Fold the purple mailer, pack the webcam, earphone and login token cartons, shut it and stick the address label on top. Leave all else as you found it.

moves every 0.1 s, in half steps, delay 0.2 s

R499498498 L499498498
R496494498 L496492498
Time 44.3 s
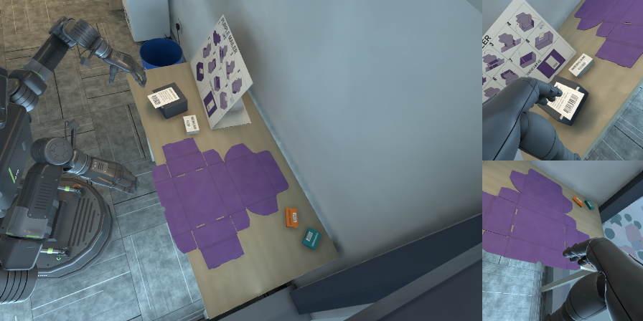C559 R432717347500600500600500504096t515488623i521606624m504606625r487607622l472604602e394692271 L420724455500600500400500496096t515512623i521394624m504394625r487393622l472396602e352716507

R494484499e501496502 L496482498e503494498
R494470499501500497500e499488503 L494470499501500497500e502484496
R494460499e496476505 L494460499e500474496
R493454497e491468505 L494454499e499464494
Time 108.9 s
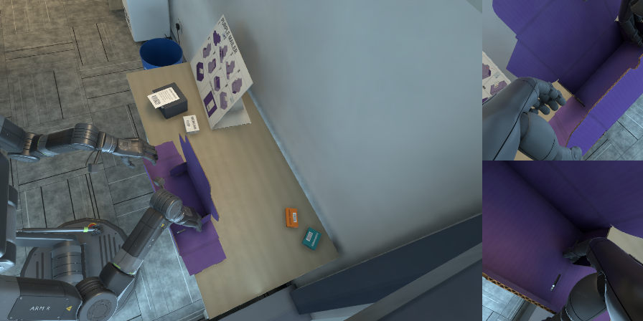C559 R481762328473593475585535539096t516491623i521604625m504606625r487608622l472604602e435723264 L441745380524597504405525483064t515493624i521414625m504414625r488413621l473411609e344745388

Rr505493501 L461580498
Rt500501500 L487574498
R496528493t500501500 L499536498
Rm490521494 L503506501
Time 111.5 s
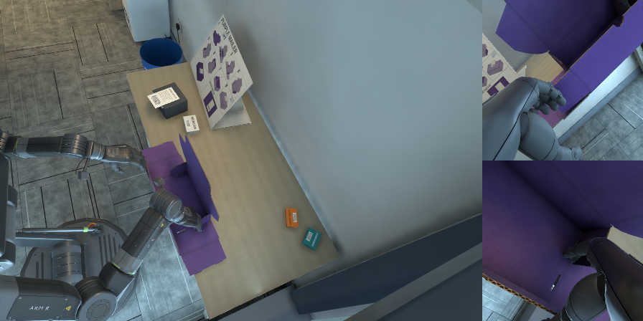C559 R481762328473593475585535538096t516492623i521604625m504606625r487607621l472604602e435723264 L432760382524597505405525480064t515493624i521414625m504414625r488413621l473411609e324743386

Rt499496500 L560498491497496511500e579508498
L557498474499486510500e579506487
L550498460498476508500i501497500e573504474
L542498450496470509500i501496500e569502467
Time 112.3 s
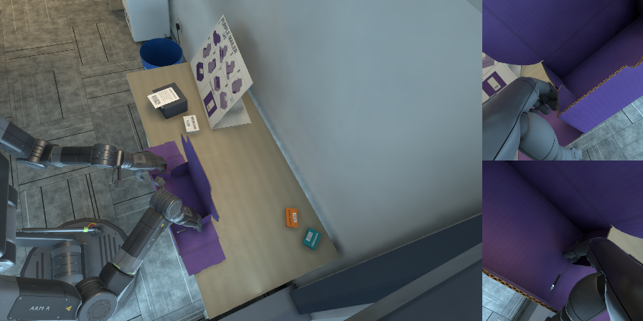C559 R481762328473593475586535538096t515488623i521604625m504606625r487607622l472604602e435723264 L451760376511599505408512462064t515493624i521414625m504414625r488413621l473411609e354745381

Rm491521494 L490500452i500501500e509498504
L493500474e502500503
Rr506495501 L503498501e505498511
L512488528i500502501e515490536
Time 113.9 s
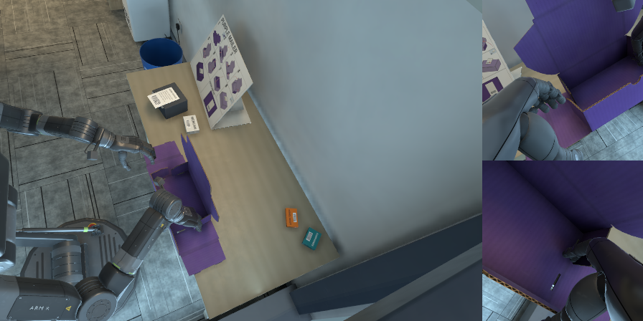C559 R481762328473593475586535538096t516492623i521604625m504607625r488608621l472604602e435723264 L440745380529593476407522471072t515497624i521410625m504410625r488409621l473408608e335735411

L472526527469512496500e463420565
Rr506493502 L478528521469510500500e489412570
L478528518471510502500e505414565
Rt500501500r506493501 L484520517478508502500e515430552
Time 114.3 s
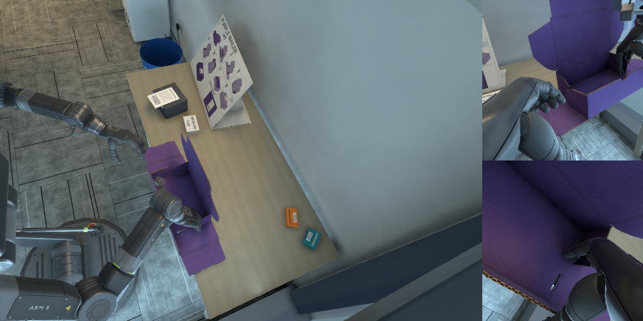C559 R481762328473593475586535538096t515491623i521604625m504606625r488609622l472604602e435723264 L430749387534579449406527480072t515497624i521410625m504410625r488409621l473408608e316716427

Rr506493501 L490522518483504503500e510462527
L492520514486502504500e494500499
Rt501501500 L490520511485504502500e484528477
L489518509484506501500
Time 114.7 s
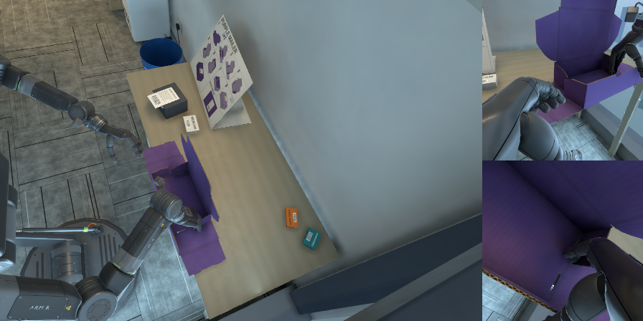C559 R481762328473593475586535538096t515491623i521604625m504606625r488606622l472604602e435723264 L426754390530570435405523481072t515497624i521410625m504410625r488409621l473408608e318703437

Rr506496501 L492516510486506499500
Rm491520494 L492520510487506501500
Rt500501500 L490546513483500496500
Rt500501500r506497501 L488580515482492490500
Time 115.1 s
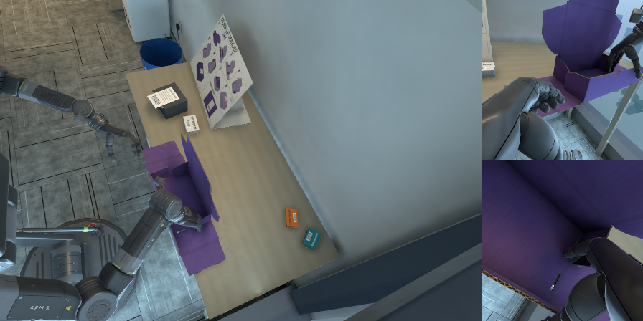C559 R481762328473593475586535538096t516492623i521604625m504607625r488606622l472604602e435723264 L423758393527563427404520482072t515497624i521410625m504410625r488409621l473408608e314710431

L492602510487484487500
L502608503495478484500
L505578497498482489500e513554422
Rm491520495 L504534495500492496500
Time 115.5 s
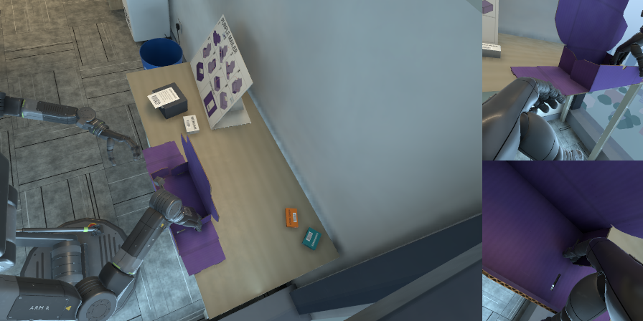C559 R481762328473593475586535538096t516492623i521604625m504607625r488606622l472604602e435723264 L420769395532554422405523477072t515497624i521410625m504410625r488409621l473408608e312726414

L506504501
hold
hold
Rr506497501
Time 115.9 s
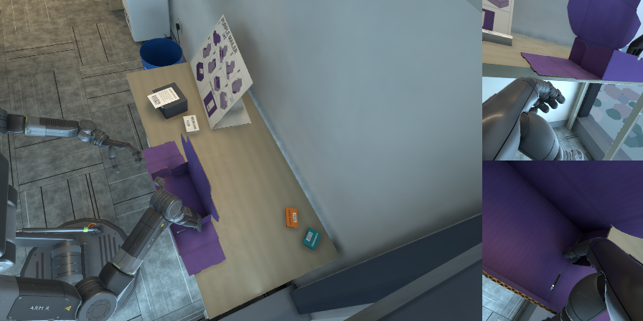C559 R481762328473593475586535538096t516491623i521604625m504606625r488607622l472604602e435723264 L421782395543550424410529468072t515497624i521410625m504410625r488409621l473408608e314733404

hold
hold
hold
hold
hold
Rr506495501
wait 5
Rr505497501
Rm492520494
hold
hold
Rm492520495
hold
Le499514472
Le505526447
Le510530435
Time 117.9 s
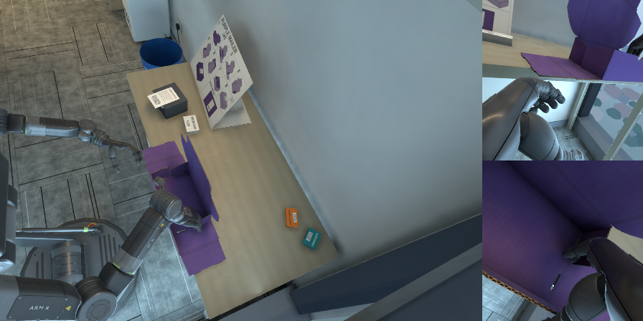C559 R481762328473593475586535538096t516491623i521604625m504606625r487607622l472604602e435723264 L421781395543550425410529468072t515497624i521410625m504410625r488409621l473408608e314733404

L503500498e516530434
L503500498500500500500e524530431
Le529526433
Le536524433
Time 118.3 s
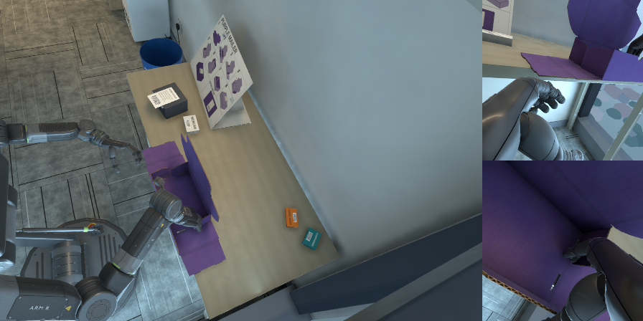C559 R481762328473593475586535538096t516491623i521604625m504606625r487607622l472604602e435723264 L421781395543550425410529468072t515497624i521410625m504410625r488409621l473408608e316739392

Le538520439
hold
hold
hold
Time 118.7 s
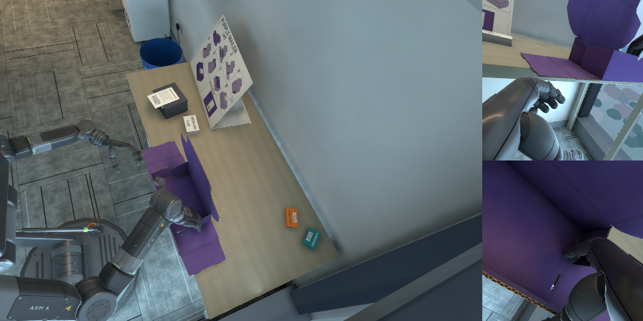C559 R481762328473593475586535538096t516491623i521604625m504606625r487607622l472604602e435723264 L421781395543550425410529468072t515497624i521410625m504410625r488409621l473408608e323744379

L503500501
hold
L507500500500496500500
L524502504503480498500e496502479
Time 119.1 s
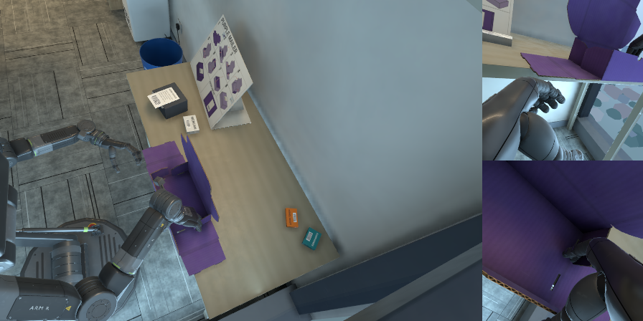C559 R481762328473593475586535538096t516491623i521604625m504606625r487607622l472604602e435723264 L421781395543550425410529468072t515497624i521410625m504410625r488409621l473408608e324744378

Rr506496502 L542504507506462494500e491500466
L551506506507454493500e491500459
L548502506507454493500t500501500i500499500m500499500r500499500l500499500e494500459
Rt500501500 L534478505504468495500e479496489
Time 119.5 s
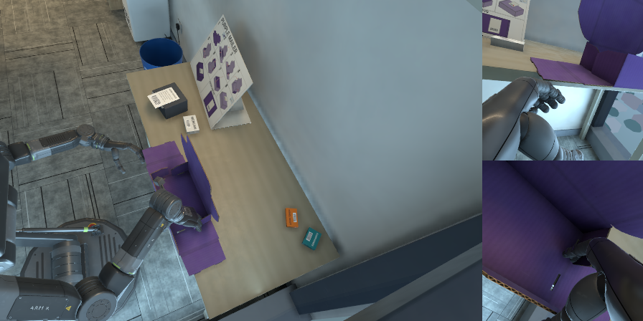C559 R481762328473593475586535538096t516491623i521604625m504606625r487607622l472604602e435723264 L426782396554550432416532457072t515497624i521410625m504410625r488409621l473408608e323744374

Rr506494501 L515450505502484499500m500499500r500498500l500499500e456486532
L505434504503496501500i500499500m500499500r500499500l500499500e444476565
L502430499503502505500e448472579
L506430494505506509500i500499500e457468587
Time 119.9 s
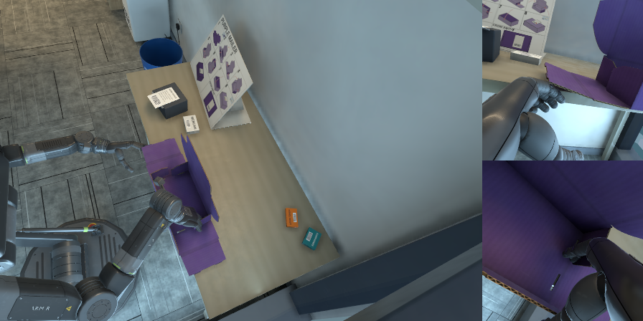C559 R481762328473593475586535538096t516492623i521604625m504606625r488607622l472604602e435723264 L433776398569550449429536439074t515498624i521409625m504409625r488408621l473407608e318743373

L509428488509508511500i500499500e472472576
L512438481519506512500e494494513
L516448476527502514500e516518450
L519458477534498514500e530526427
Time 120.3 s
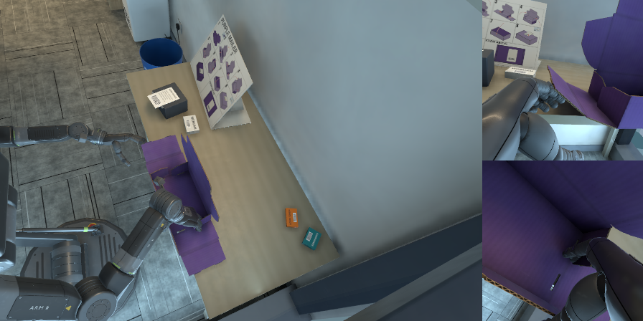C559 R481762328473593475586535538096t516491622i521604625m504606625r488607622l472604602e435723264 L433761397564558449424535445074t515498624i521408625m504408625r488408621l473406608e310737390

L520458476541502513500e531520451
Rt499501501 L521460477544506510500t500499500i501501500m500501500r500501500l500501501e528512488
Rm492520494 L523466476546512509500i501501500e526508512
L523472476546518507500t500498500r500502500l500502501e526506524
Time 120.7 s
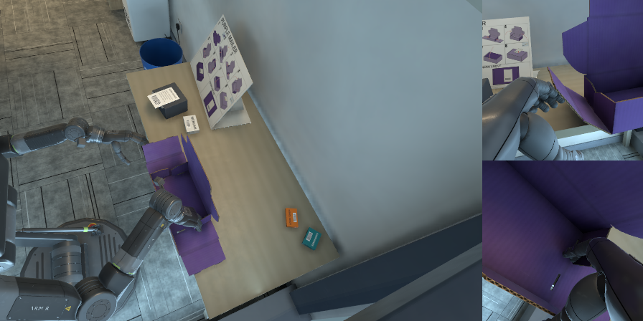C559 R481762328473593475586535538096t516491622i521604625m504607625r488607622l472604602e435723264 L436753392558574465421541455074t515498624i520409625m504408625r488408621l473406608e315741379

L524474478543522504500i500501500m500501500
L527476479539528506500i500501500m500502500
Rt500503500 L526480482531534509500
Rt500502500 L524486485525542510500m500501500
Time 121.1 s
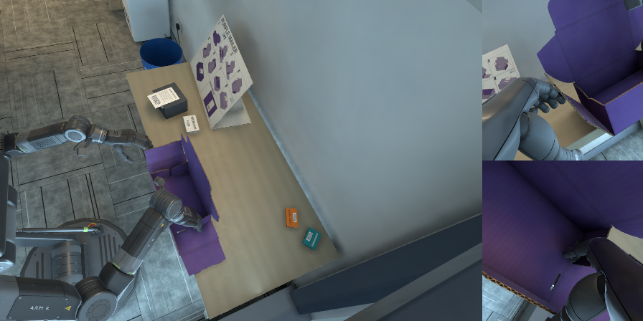C559 R481762328473593475586535538096t515490623i521604625m504607625r487607622l472604602e435723264 L440747389551584484415548480071t515496624i520411625m504409625r488410621l473409608e320742383

Rt500502501 L523488488522544512500
Rt500501500 L524488490521544511500i501499500
L526490489516544507500
Rt501502500 L526496489509546504500t500499500i501500500r500501500e548462571
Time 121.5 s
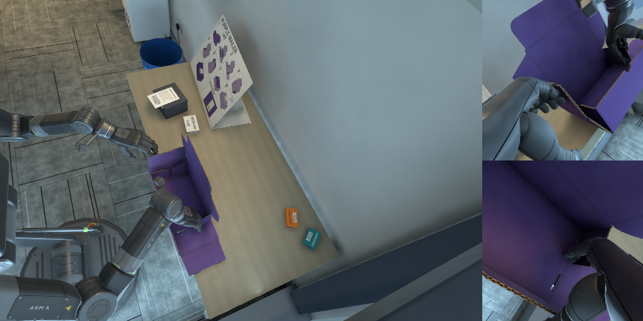C559 R481762328473593475586535538096t515490623i521604625m504607625r488607622l472604602e435723264 L444744386541590487411542515070t515496624i520411625m504411625r488410621l473408608e330738403

L529502489502548499500e545466554
L531508490497550495500m500501500r500501500l500501500
Rm492520495 L534510491494548494500
L535510488496546493500t500498500i501499500m500502500r500502500l500501500
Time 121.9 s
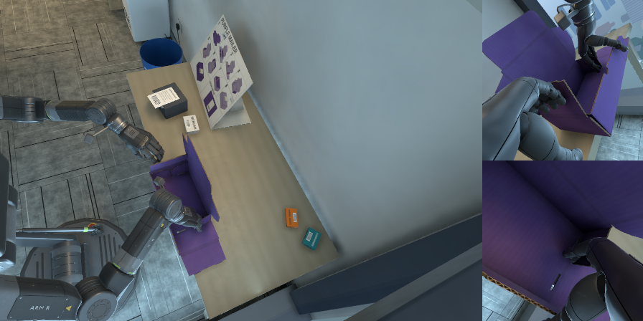C559 R481762328473593475586535538096t515491623i521604625m504607625r488607622l472604602e435723264 L448743383535592480421540546068t515495624i521413625m504411625r488411621l473408608e340731418

L541514487501540490500l500501501
L544518484504534488500t500497500i500499500m500503500r500503500l500503501
L545522486508530486500i500498500
L545522489510526487500t500496500i499500500m500503500r500503500l500503500
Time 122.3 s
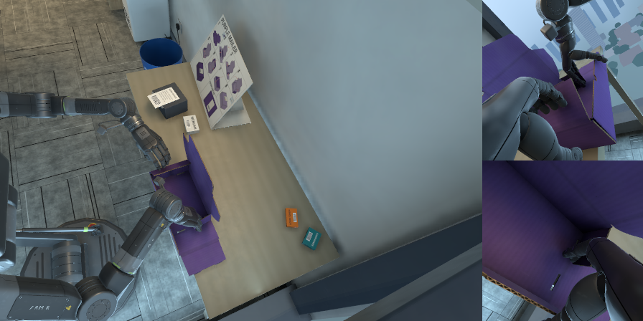C559 R481762328473593475586535538096t515491623i521604625m504606625r488607622l472604602e435723264 L455745381532589469441545567064t515494624i522416625m504413625r488412621l473410609e352727422

Rr505496501 L546518495518520487500t500495500i499502500m500501500
L548516498524514485500t501490500i499506500m500502500r500503500l500503500
L549516503530508484500t501484499i500510500m500504500
L544518503533504485500t501483498i500512499m500506499r500504500l500503500
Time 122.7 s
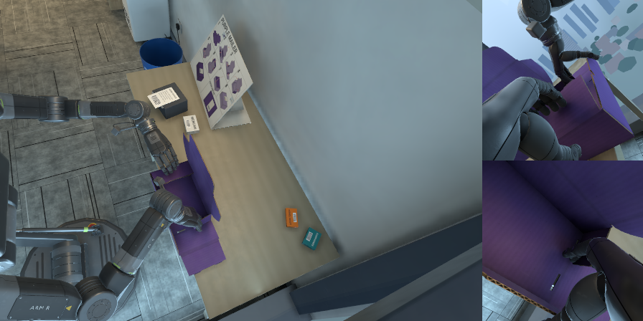C559 R481762328473593475586535538096t516491623i521604625m504606625r487607621l472604602e435723264 L464749380537588471459544580058t515489624i521417625m504415625r488415621l473414609e363727419

L540520501535500488500t499504500i501500500m500504500
L533526496534498491500t499508501i500499500m500502500r500503500l499502500
Rm492520494 L524532490536494494500t499509501m500502500r500503500l499503500
L514538489534492498500t500501500i500503500m500503500r500503500
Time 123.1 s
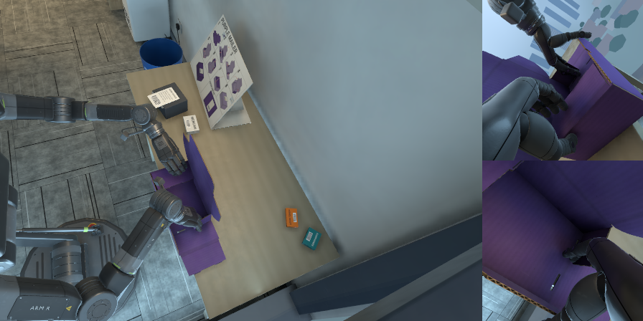C559 R481762328473593475586535538096t516491623i521604625m504606625r487607621l472604602e435723264 L472752381545589489466528590043t515479624i521423625m504421625r488419621l473417609e370725417

Rr506495501 L505544492530490503500t500496500i500502500m499500500r500506500l500505500
R494524494 L501546497525488506500t501492499i500503500m499500500
R494512494493500511500 L498540501519490507500i500503500m500501500l500504500
R492500495493502516500m492518495 L498530504511492507500t500494500i500504500r500502500
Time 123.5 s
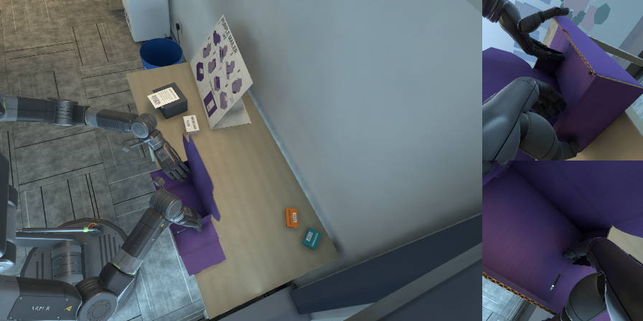C559 R481762328473593475586535538096t516491623i521604625m504607625r488607621l472604602e435723264 L475759380546588512461508592045t515482624i521422625m504422625r488424622l472422609e372726416

R493488497495502515500 Lt500495500i500505500m500502500r500502500l500502500
R494482499496502509500m492514495r505495502 L498504501t500494500i500506500m500503500r500503500l500503500
Rm492512496 L498500501t501493499i500506499m500504500r500503500l500503500
Rt500498500m492509496 L498500504500500500500t501491498i500506499m500504499r500503500l500503500
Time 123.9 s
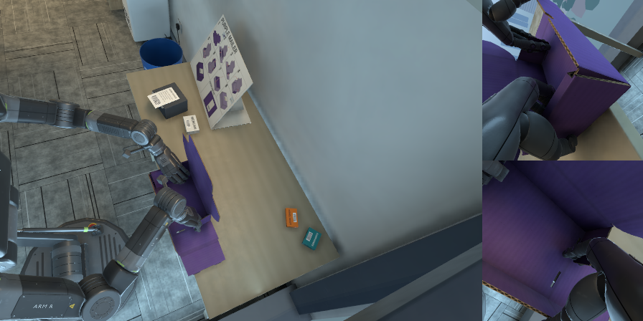C559 R480760328466590474583542537096t516491623i521604625m504613625r488607621l472604602e436722266 L474765381542589520456500590037t515477624i521426625m504424625r488428621l472425609e372727414

R499498498t499496501m493507497 L499502503499500503500t501490498i500507499m500504500r500503500l500503500
Rm493505497 L499500503t501490498i500507499m500503500
R499498498m493503497 L500500500t501491498i500507499m500503500r500502500l500503500
Rm493502497 L499500503498500501500t501490498i500508499m500503500r500502500l500503500
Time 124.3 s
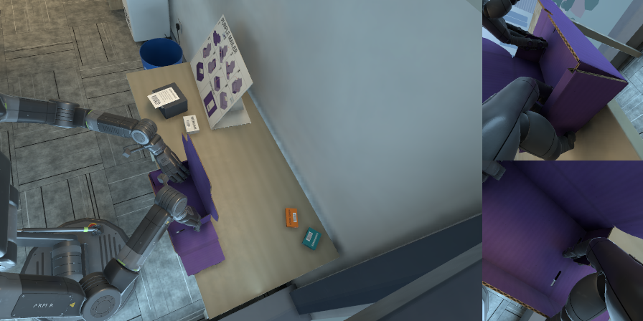C559 R480759328465590473583543536096t515490623i521604625m504614625r488607622l472604602e437721267 L474765382541589520456500590028t515472623i521430625m504428624r488431621l472429609e372727414

Rm493502498r504496501 L499500503t501490498i500508498m500504499r500503500l500503500
Rm494502498 L498500504i500507498r500503500
Rm494501499 L497498502t501492498i500507498m500504499r500503500l500503500
Rm494500499r503498501 L495496503501502497500r500503500
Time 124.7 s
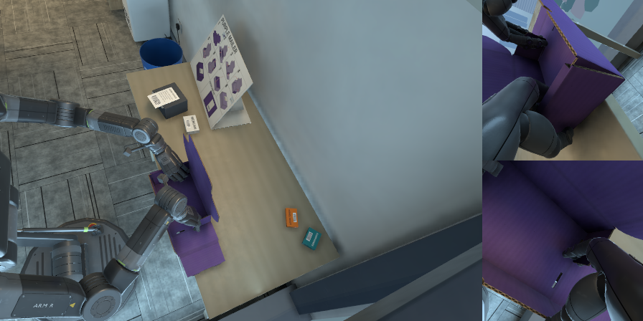C559 R480759328465590474583543536096t515487623i521604625m504612624r488606622l472604602e437721266 L474765383540590519456500590016t515465622i521435624m504432624r488434621l472432609e372726415

Rm494500500 L494494506500502496500i499507498l500503500
Rt501501500m494499500 L494492506500500496500t501494498m500502500r500502500
Rm494499500r503498500 L497494502501500497500t501493498i499508498r500502500
Rm494498500 Lt502489497i500509498m500503500r500503499
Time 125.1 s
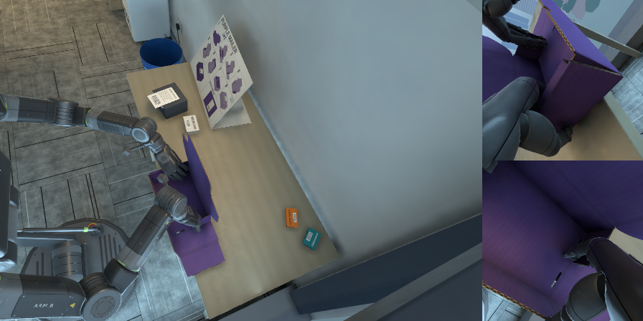C559 R480759328465590474583543536096t515487623i521604625m504610624r488606622l472604602e437721266 L474765384542589519457501590011t515462622i521437624m504436623r488437622l472435609e371726415

Rr503499500 Lt502486495i500510497m500503499r500504499
Rt499500500m494498500r503500500 Lt502486494i500510497r500504499
Rr503501500 L499496498t502485494i499511496m500504499r500504499l500503500
Lt502484494i499512496m500504499r500504498
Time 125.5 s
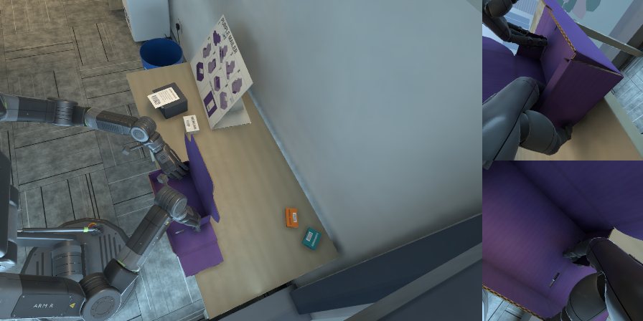C559 R480759328465590474583543536096t515488622i521604625m504608625r488605622l472604602e437721266 L473765384543588519457501590005t515460622i521440624m504439623r488439621l472436609e370726416

Rm494498500r503501499 Lt502482492i499513495m501505499r501505498
Lt503480491
Lt503478490i500515494m500506498l500502500
R498500497m495497501 L494494499t503477489
Rr503501500 Lt503476489i499516494m500507498l500502499
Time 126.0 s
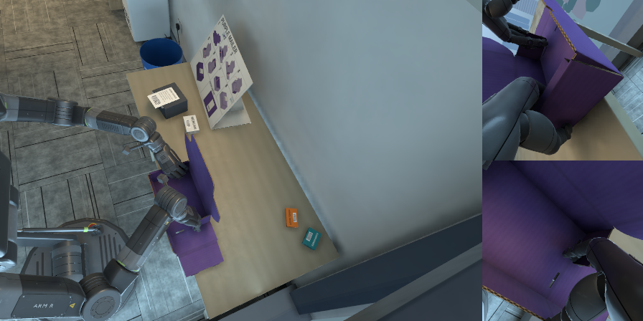C559 R480759328465590474583543536096t515488622i521604625m504608625r487606622l472604602e437721266 L473765384543588519457501590004t515460622i520441624m505440624r488440621l472439609e370726416

Lt503477489l501503499
Rm495496501 Lt502478490i499515494
R498500497t501500501 Lt502480492i500514495m500505498l501501500
L499496498t502482493i500512496r500503499l500501500
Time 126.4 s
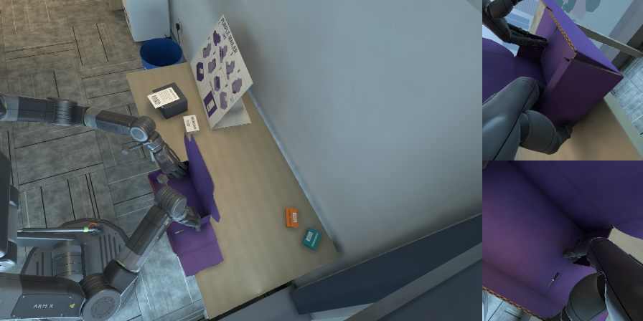C559 R480759328465590474583542536096t515487622i521604625m504608625r487607622l472604602e437721266 L473764384543588519458501591004t515460622i520441624m504440624r488440621l472440609e370726416

Rm495496500 Lt502484494i500511496m500504498
Rt500501500 Lt501486494i500509496
Rt499502500 L499498498504500491500t501488496i500508497m501503499r500502499
L499498498507498481500t501489496
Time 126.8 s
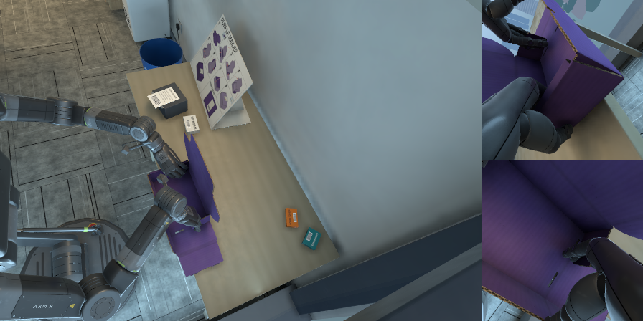C559 R480758328465590474583542536096t516487623i521604625m504607625r487607622l472604602e436721266 L473764384542589519457501591004t515461623i521442625m504441624r488440621l472440609e370726416

L496498498511498477500
Rt499502500r504500499 L499496498513498475500t501487495i500509497m500505498
Rt499502500 L499498498515498474500
Rt500503501 L500500500513498475500
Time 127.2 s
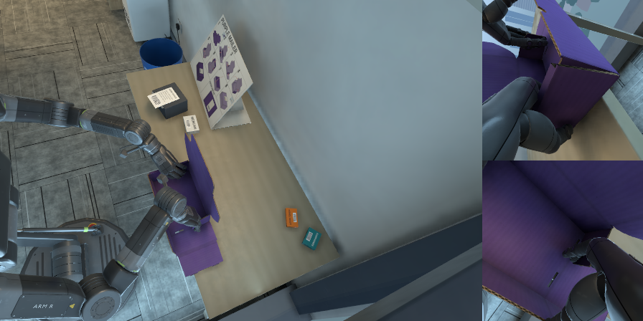C559 R480759328465590474583542536096t516488622i521604625m504606625r487607622l472604602e436721266 L473764384553581524457501590005t515461623i521442624m505440625r488440621l472440609e366728416

Rt500503501m495496501 L499504498509500480500
L499510498t500488496i499508498l501501500
Rr503501500 L497520499
Rt499503500 L497528499
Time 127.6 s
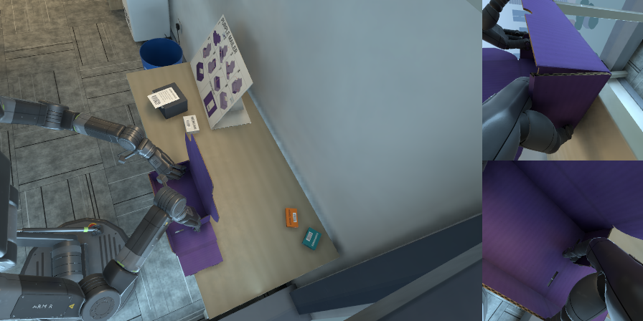C559 R480758328466590474583542536096t516489623i521604625m504607625r488606621l472604602e436721266 L474764384564571530456501590005t516462623i522443624m504441624r488440621l472440609e361731414

Rm495495501r503501500 L496528500t500489496i499505498m500503498r500501500
L496528500t502487495m500502499r500500501
Rt498503501 Lt502488496i500504498l500501500
Lr500501500
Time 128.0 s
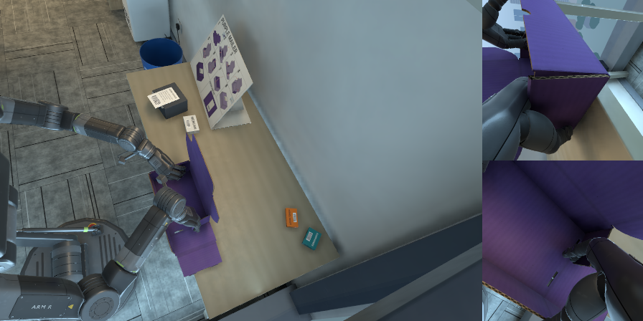C559 R480758327465590474583542536096t516491623i521604625m504607625r488607622l472604602e436721266 L474765384563572530456501590005t514462623i521443625m504441624r488440621l473440609e361731414

Lt502487495i500506498r500502499
Lt502486495l500502499
hold
Rt500501500 Lt503485495
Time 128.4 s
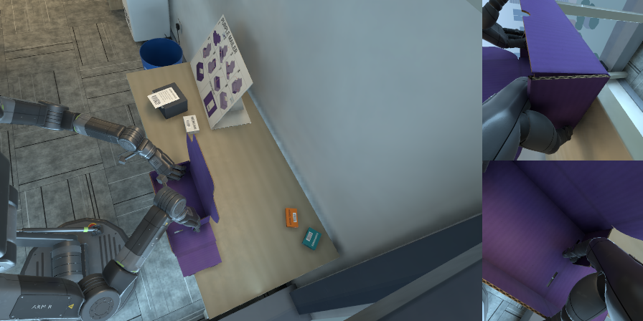C559 R480759327465590474583543536096t515491623i521604625m504606625r488607622l472604602e436721266 L474765384563572530456501590005t514462623i521443624m504441624r488440621l473440610e361731414

Ll500501500
hold
Lt502486495
Rr503501499
hold
Lt502487495i499505498
Rt500502501m496497501
R500500500
hold
Rt501501500 Lt503485495i500506498
Lm500503499
Rm496497500 Li500507498
hold
Rr503502500 Li499506498
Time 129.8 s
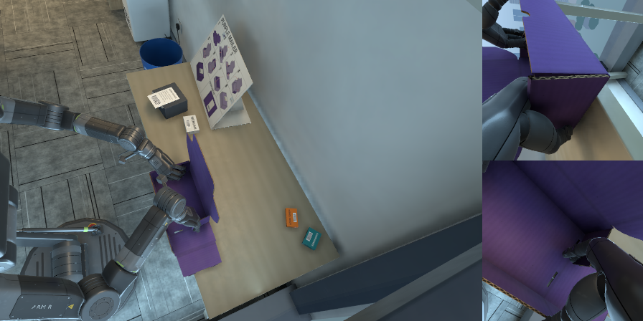C559 R480758327465590474583543536096t515491623i521604625m504606626r488606621l472604602e436721266 L474765384562572530456501590005t514462623i521443624m504441624r488440621l472440609e361731414

Lt502486495
L496524500504500495500t502487495i500505498m500502499
Lt502488496
Lr500501500
Rr503500499
Rr503499499
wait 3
Rr503501500
R501500502498500501500
Rr503501500
hold
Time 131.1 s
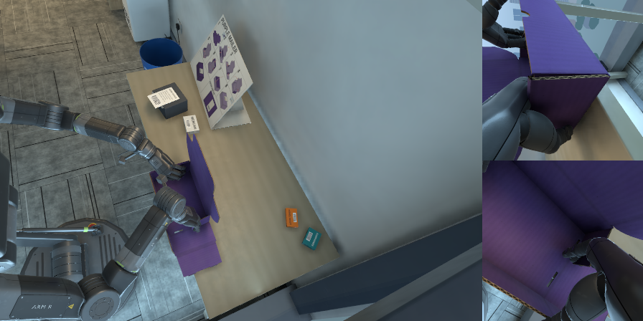C559 R480758327465590474583542536096t516491623i521604625m504606625r488606621l472604602e436721266 L474765384562572530456501590005t514462623i521443624m504441625r488440622l472440609e361731414

R500500500
hold
hold
hold
Rm495498501
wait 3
L495510503504508500500
L495498503503516505500
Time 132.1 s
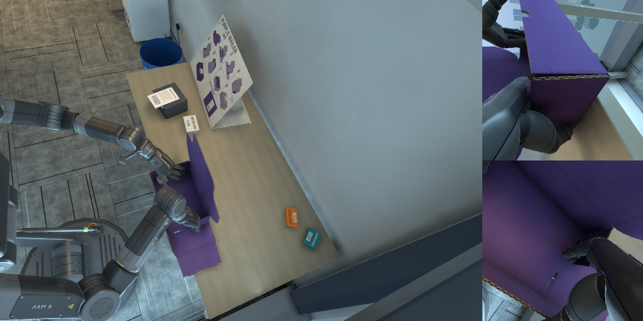C559 R480758327465590474583543536096t516491623i521604625m504607626r488607622l472604602e436721266 L474765384562572530456501590005t514462623i521443624m504441625r488440622l472440609e361731414

L498496504499512510500
Rm496498500 L501496502493506516500r500502499l500501500
L502496499489502521500i499507498
R497498499t499502501 L501494502489500523500t500493498i499505499m500501500r500501500
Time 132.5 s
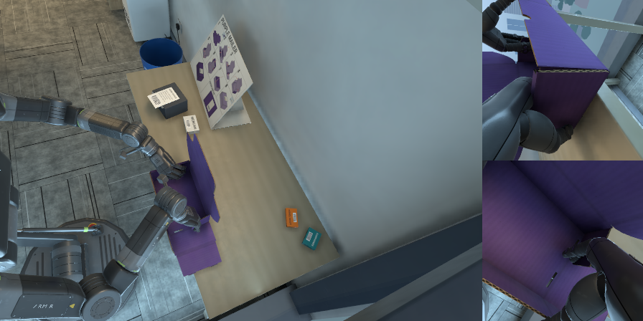C559 R480759328465590474583543536096t516491623i521604625m504606626r488607622l472604602e436721266 L473765385559577525462498592005t515461623i521441625m504441624r488441621l472441609e364728418

R495498508 L499494510493502516500t500492497i499506498m500502500
R493500516499502498500t499502500e508490509 L499496517t501490497i500507498l500501500
R490500522499504498500t499501500m496499500e511488510 L498498523500504500500t501489496
R490498525497504499500e511488514 L495496526t500494498i500505498
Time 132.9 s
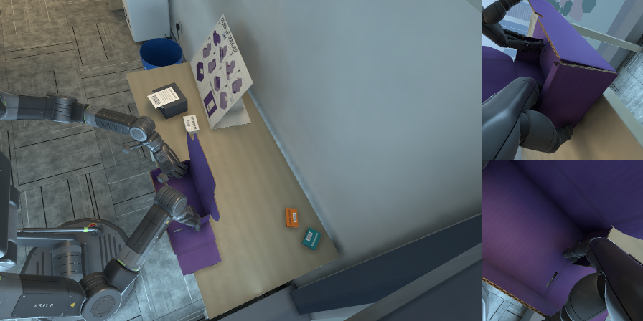C559 R480759329464590474583543536096t516491623i521604625m504606625r488607622l472604602e437721267 L473765386548585520463499593005t515462623i521441625m504441625r487441621l473442609e369724419

R486500534497504499500e510486524 L496496535500504500500
R484498543499506498500e511482529 L497496544500506500500t499495499m500501500
R483500548499508498500e506486536 L496496551500508500500t499495499i499504499
R481500549499508498500m495499500 L495498553500508500500
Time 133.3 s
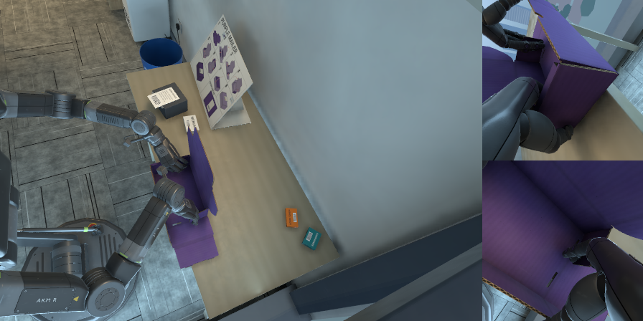C559 R477759336464590475584543533096t515491623i521604625m504606625r488607622l472604602e439719270 L473765393549585519466499594006t515462624i521442625m504441625r488441621l473442609e368723421

R479500553497508499500t500501500 L495496557500506500500i500503499
R480498555499508498500 L496496559500506500500t499497499r500499500
R478498560500508500500 L496496561501508502500i500502499m500500499
R477500559500508500500t500501500 L496496561500510500500t499498499r500501500
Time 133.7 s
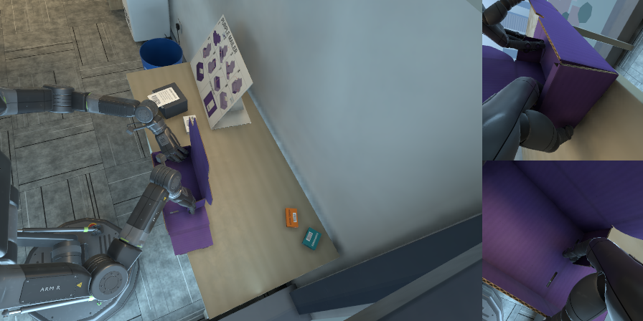C559 R474759347462590477586543528096t515491623i521604625m504606625r488607621l472604602e439717278 L472765404550585516471499596006t515462624i521441625m504441625r487441621l472442609e368720425

R482498547497506499500r502499500e495482545 L496496547500508500500r500501500
R487498529497504499500e502482529 L496496528r501500500
R496498512 L498494513499502503500t500499500i500501500r500499500
L499494503499500506500t500501500i500499500m500499500r500498500l500499500
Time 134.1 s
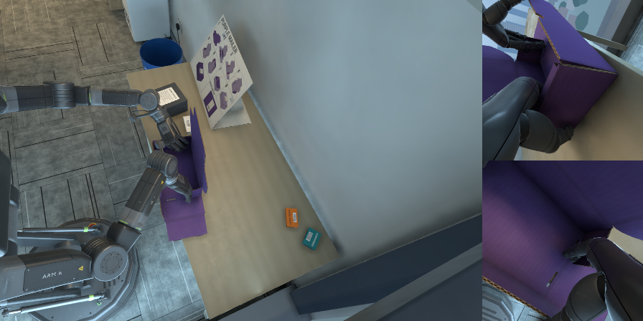C559 R470759358461590479587543523096t515492623i521604625m504607625r487607622l472604602e437714289 L472765416550585513477499597007t515463624i521441625m504441624r487441622l472442609e369717427

L501494497500500507500t500502500i500498500m500498500r499497500l500498500
Rr503500500 L500494496500500507500t500500499i500499500m500499500r500499500l500499500
Rt501501501 L498494497500500507500t500501500i500499500m500499500r500499500l500499500
L498496497498498508500t500503500i500497500m500497500r500497500l500497500
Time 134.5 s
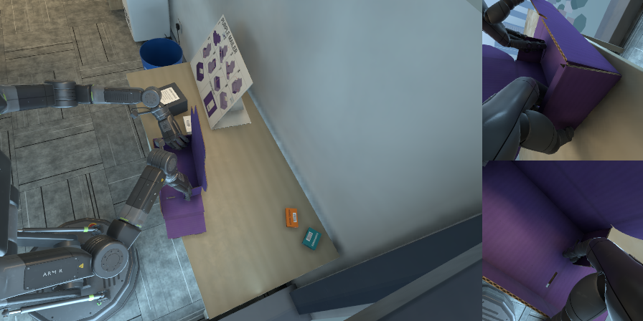C559 R470759359461590479587543523096t515491623i521604625m504606625r487606622l472604602e437713290 L472764417547587512477499597010t514465624i521440625m504439624r487439622l473441609e371715427

Rt501501500 L497496495499498510500t500510500i500491500m500491500r500492500l500492500
L496494493500500512500t500505500i500497500m500497501r500498500l500493500
L495492491500500512500t500508500i500494500m500494501r500495500l500492500
Rt500502501 L495494491499498510500t501504500i500498500m500498500l500494500
